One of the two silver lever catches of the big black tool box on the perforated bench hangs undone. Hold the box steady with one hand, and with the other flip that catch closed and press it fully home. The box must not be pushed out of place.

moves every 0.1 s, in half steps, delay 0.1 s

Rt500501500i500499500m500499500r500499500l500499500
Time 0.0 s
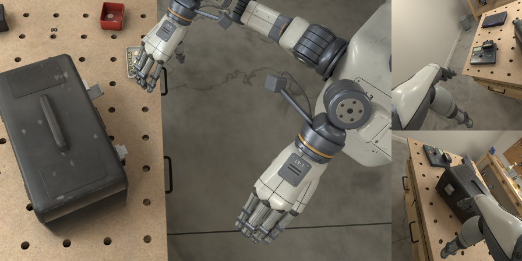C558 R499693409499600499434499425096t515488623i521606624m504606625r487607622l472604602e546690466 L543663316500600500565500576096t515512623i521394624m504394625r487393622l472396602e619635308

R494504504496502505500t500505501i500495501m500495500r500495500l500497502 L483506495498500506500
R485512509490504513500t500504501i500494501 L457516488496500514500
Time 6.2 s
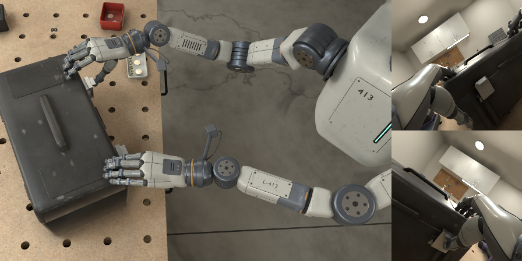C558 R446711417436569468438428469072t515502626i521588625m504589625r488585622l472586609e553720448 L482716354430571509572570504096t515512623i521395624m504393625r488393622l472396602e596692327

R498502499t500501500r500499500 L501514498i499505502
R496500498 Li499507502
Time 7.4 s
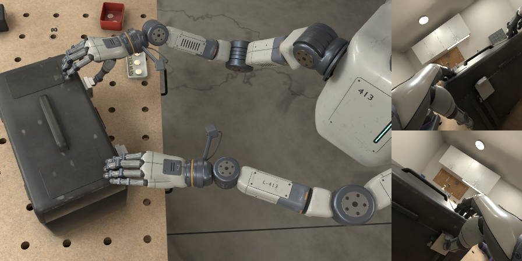C558 R445711417436570468438428469069t515501625i521584626m504585625r488583622l472582609e552720448 L482716354430571509571570504096t515512623i521396625m504393625r488393622l472396602e596692327

Rt501517500m500496499r500498500
Ri500493500 Li500512503
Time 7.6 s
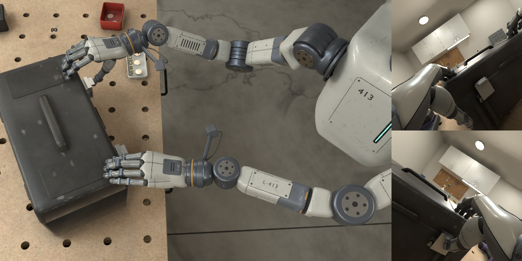C558 R445711417436570468438428469068t515502625i521584625m504585625r488582622l472582609e552720448 L482716354430571509571570504096t515512623i521397625m504394625r488394622l472396602e596692327

R498498499t501518500r500498500
R498502499t501520500i500492500m500495500
R498506499t501521500r500497500
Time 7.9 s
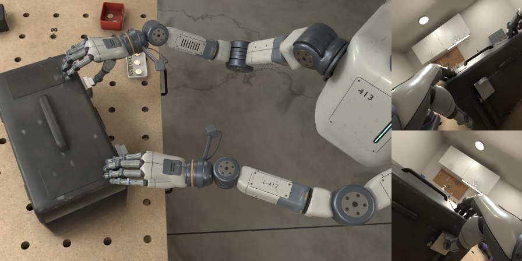C558 R445711417436569468438428469067t515502625i521584625m504585625r488581622l472582609e552720448 L482716354430571509571570504096t515512623i521397625m504394625r488394622l472396602e596692327

R498508499t501521500i500491500m500494500 Lm500511501
R498510499t501522499i500490499m500493499
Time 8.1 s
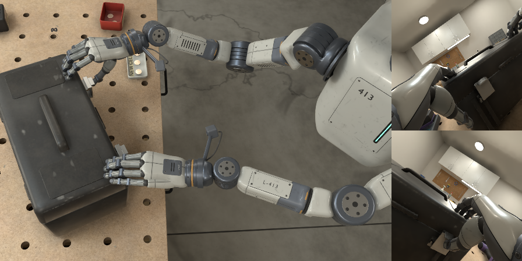C558 R445711417435569468438427469067t515503625i521584625m504586625r488582622l472582609e552720448 L482716354430571509571570504096t515512623i521397625m504393626r488394622l472396602e596692327

R496510498t501522499i500488499
R496510498t501523499m500491499r500496499 Lr500501500
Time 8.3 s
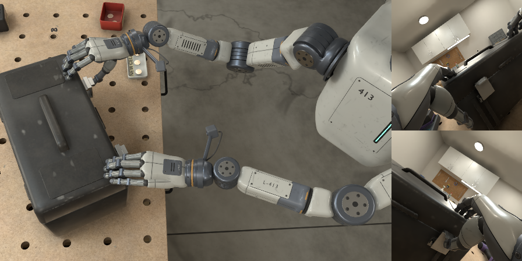C558 R445711417435569468439427469066t515505625i521585625m504586625r488582622l472582609e553720448 L482716354430571509571570504096t515512623i521397625m504393625r488394622l472396602e596692327

Rt502525498i499484499m500489499l500499500
Rt502526497i499483498m500488498r500495499l500497500
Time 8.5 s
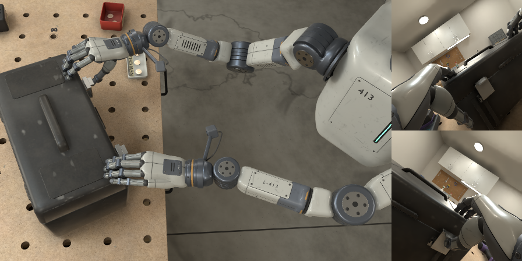C558 R445711417435568468439427469064t515506625i521584625m504586625r488582622l472582609e553720448 L482716354430571509571570504096t515512623i521396625m504393625r488393621l472396602e596692327

hold
Rt502527497i500482498m500487498
Lr500501501
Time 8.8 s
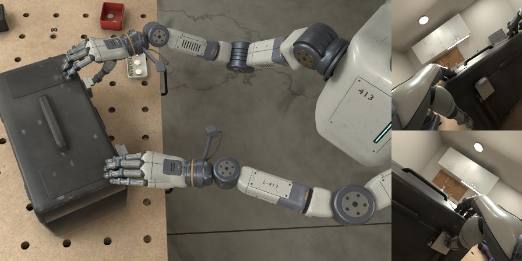C558 R445711417434568468439427469063t515507625i521584625m504585625r488581621l472579609e553720448 L482716354430571509571570504096t515512623i521396625m504393625r488393621l472396602e596692327

Rt502529496i500481497m500486498r500495500
Rt502530496i500481498
Rt502532496i500480498
Rt501518499i500489499m500492499r500497500 Lm500512501
R498508499t500502500i500499500m500499500r500499500
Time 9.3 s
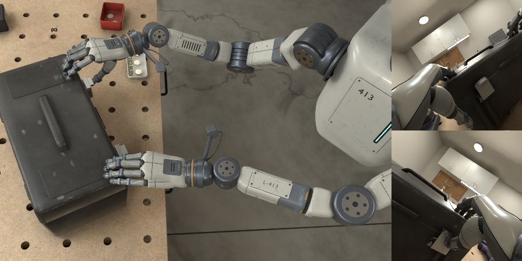C558 R445711417434568467440426469062t515507625i521583625m504585625r487581622l472579609e553721448 L482716354430571509571570504096t515512623i521396625m504393625r488393622l472396602e596692327

R498506499t500498500i500502500m500502500r500502500l500502500
R498504499t500496500i500504500m500504500r500504500l500505500 Lr500501500
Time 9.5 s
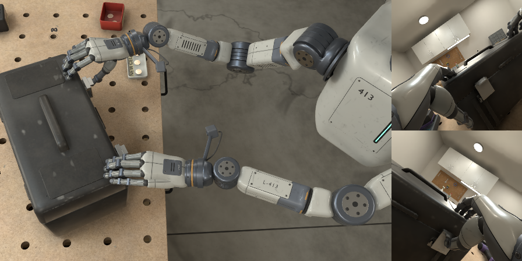C558 R445711417434568468439427469064t515506625i521585625m504586625r487582622l472579609e553721448 L482716354430571509571570504096t515512623i521397625m504394625r488393622l472396602e596692327

R500502500t500491500i500511500m500510500r500513500l500510500 L501516498m501512501
Rt500480497i500523497m500523499r500523500l500523493 L501514498
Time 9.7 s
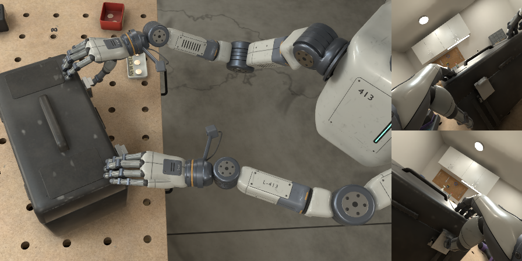C558 R446711417435569468438428469069t515504625i521587625m504588625r487584622l472583610e553720448 L482716354430571509571570504096t515512623i521397625m504394625r488393622l472396602e596692327

R503498503t500485498i500520497m500517500 L499508497
R510496507i500510499r500510499l500511495 L501496498i499512502
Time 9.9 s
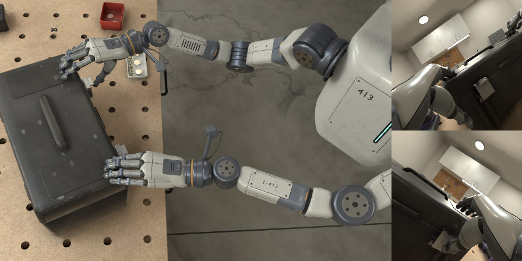C558 R446711417436570468438428469095t515492624i521602624m504602625r487600622l472596606e553720448 L482716354430571509571570505096t515512623i521397625m504394625r488394622l472396602e596692327

R519492511i500500501m500501500r500504500l500504498 L506478501m500510501
R531482518r500502500l500502499 L517458501m500506501r500499500
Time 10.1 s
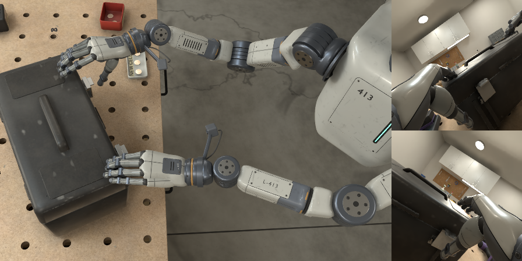C558 R447711418436570468438428469096t515487623i521608623m504607625r487605621l472603603e553720448 L482715354431571509572569505096t515512623i521403626m505400626r488394622l472396602e595691326

R544470524 L530440500i500501501m499498500e512444453
R553456529 L544434499i500489498m499491499
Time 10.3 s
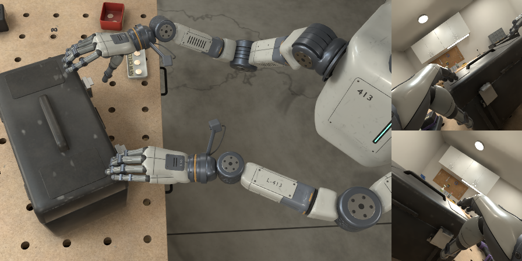C558 R451708420436570468438428469096t515487623i521606624m504607625r487607622l472604602e556721450 L484709354431572509573569505091t515512623i520408627m505404626r488393622l472396602e596687323

R553452529 L548442499i501487497m499490499
R544458524 L541456500m500493499
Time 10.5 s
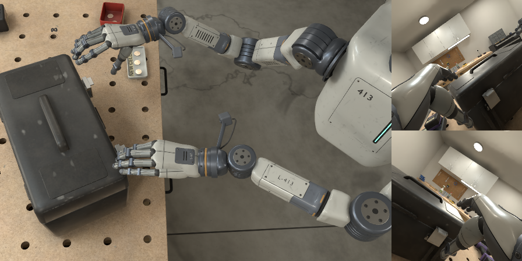C558 R457703423436570468438428469096t515487623i521605625m504607625r487607622l472604602e559721452 L489702354431572509573569505096t515512623i520402626m504399626r488393622l472396602e598681317

R529472515 L528472501
R512486507 L513490501i500498500
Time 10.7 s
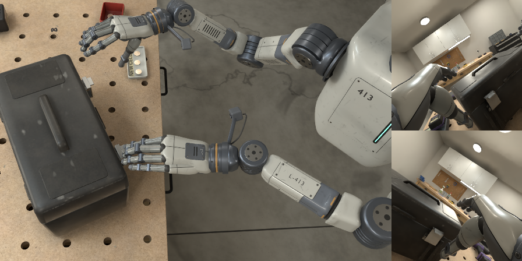C558 R462699425436569468438428469096t515487623i521605625m504607625r487607622l472605602e562721454 L494698354431572509573568505096t515512623i521395624m504394625r488393622l472396602e600678313

hold
hold
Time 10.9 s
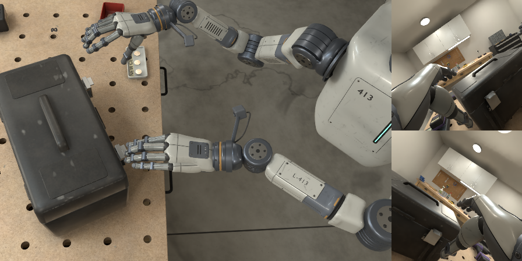C558 R463698426436570468438428469096t515487623i521605625m504607625r487607622l472605602e562720455 L494697354432572509573568505096t515512623i521394624m504394625r488393622l472396602e601677312

hold
L500500500
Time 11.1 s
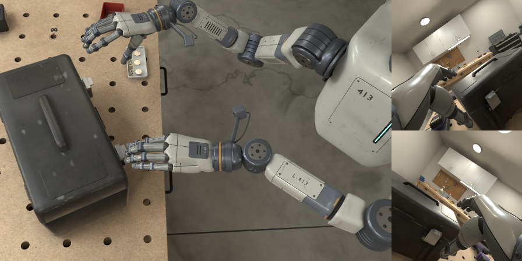C558 R462698426436570468438428469096t515487623i521605625m504607625r487607622l472605602e562720455 L494697354432572509573568505096t515512623i521396625m504394625r488393622l472396602e601677312

hold
hold
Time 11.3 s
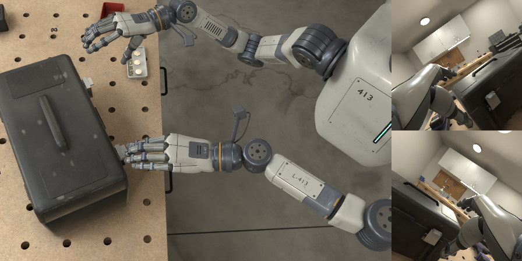C558 R462698426436570468438428469096t515487623i521605625m504607625r487607622l472605602e562720455 L494697354432572509573568505096t515512623i521396625m504394625r488393622l472396602e601677312

hold
hold
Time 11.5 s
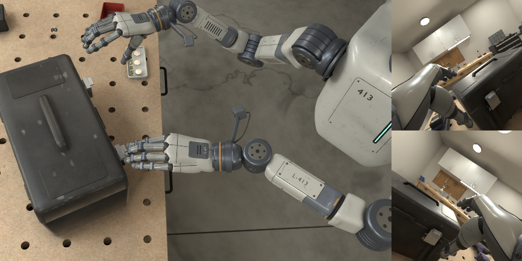C558 R462698426436570468438428469096t515487623i521605625m504607625r487607622l472605602e562720455 L494697354432572509573568505096t515512623i521396625m504394625r488393622l472396602e601677312

hold
hold
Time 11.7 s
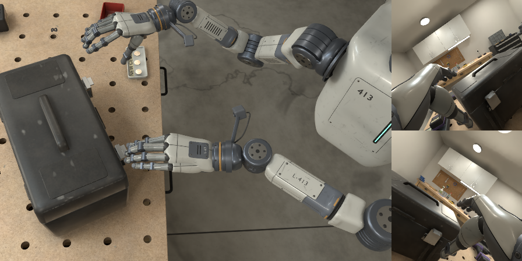C558 R462698426436570468438428469096t515487623i521605625m504607625r487607622l472605602e562720455 L494697354432572509573568505096t515512623i521396625m504394625r488393622l472396602e601677312

done
